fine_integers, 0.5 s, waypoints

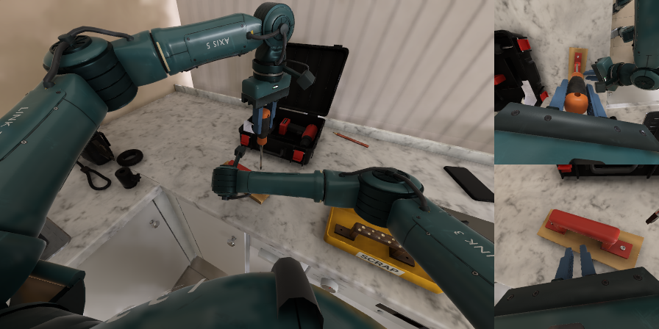R 507 136 56, 66 9 -75, 12 -99 -2, 14. L 524 57 271, 2 2 -100, -81 59 0, 32. Base. Head 11 43. Camera 111 17 515, 72 15 -68, 20 -98 0
50697,13604,5553,-28763,-1582,-10969,1434,52375,5728,27081,-14049,27795,190,3217,0,0,0,1996,7491

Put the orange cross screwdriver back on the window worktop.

42805,7170,9369,-27048,3324,-8748,5804,54451,5422,30634,-19187,24413,-1357,0,4,-7,-1,1989,7489
